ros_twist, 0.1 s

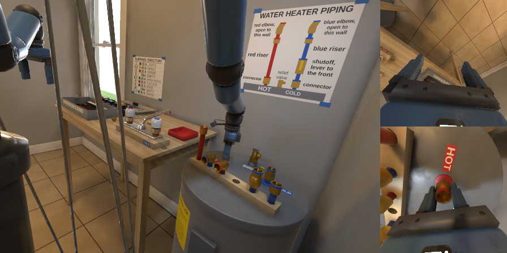R 537 -407 50, 0 0 -100, 98 -20 0, 37. L 475 430 289, 10 6 -99, 0 100 6, 94. Camera -224 -239 387, 96 3 -28, 7 -99 13

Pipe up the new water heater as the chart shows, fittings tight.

right_twist: {linear: {x: -0.001, y: -0.001, z: 0.000}, angular: {x: -0.01, y: 0.01, z: -2.20}}
right_gripper: {position: 0.027}
left_twist: {linear: {x: 0.001, y: -0.001, z: 0.000}, angular: {x: 0.00, y: 0.00, z: 0.00}}
left_gripper: {position: 0.094}
